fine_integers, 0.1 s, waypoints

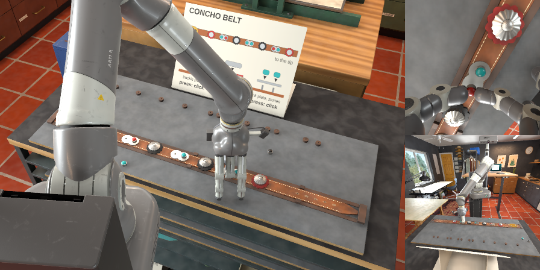R 403 -256 40, 0 0 -100, -100 -9 0, 8, tips 0 -18 158, 30 96 176, 0 13 160, -30 95 176. Base. Camera -344 -231 958, 69 5 -73, 7 -100 1
40286,-25623,3960,-23212,21137,-59,759,0,-1813,15846,3034,9582,17553,0,1276,16032,-3034,9478,17643,0,0,0

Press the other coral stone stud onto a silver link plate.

40237,-25603,3663,-23262,21097,-132,0,0,-1172,15521,3034,9542,17571,0,342,15566,-3034,9523,17606,0,-4,2
